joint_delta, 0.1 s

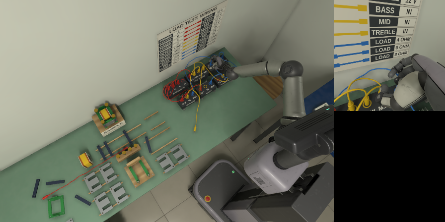R joints 125 41 18 95 22 34 -1, 642 -291 168, 62 33 -71, 54 -84 8, 10, tips 15 24 90, 15 55 91, 6 37 62, -8 34 55. Torso joints 797. Base. Camera 223 450 1329, 29 -28 -92, -68 -73 1

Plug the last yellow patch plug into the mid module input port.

R552534487589413462465501t500500500i500500500m500500500r500500500 B500500500
